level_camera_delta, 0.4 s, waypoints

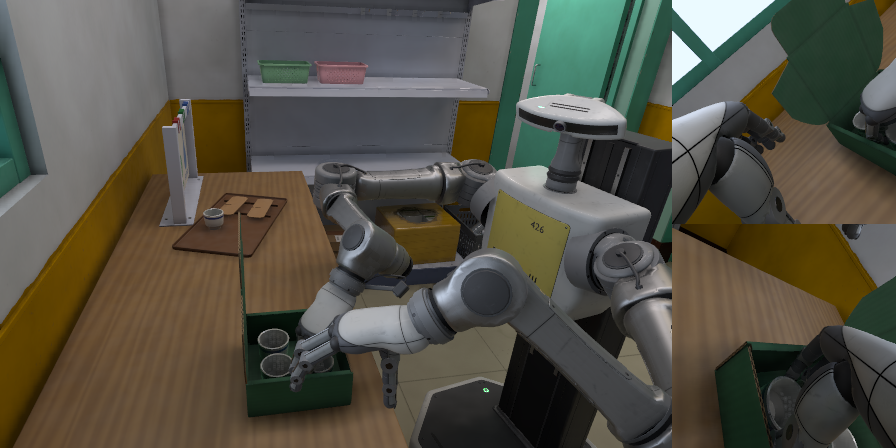R -9 574 625, -15 98 10, -56 0 -83, 35, tips 13 15 134, 16 83 136, 7 49 68, -11 47 60. L 31 442 452, -21 98 2, 97 21 -12, 104, tips 9 10 133, 25 -112 135, 6 -113 135, -11 -113 131. Base. Camera 619, 2 43 90, 100 -4 0

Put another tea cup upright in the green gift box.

R500500500500500500502t500499500i500501500m500499501r500500500 L500500500500500500500 B500500500
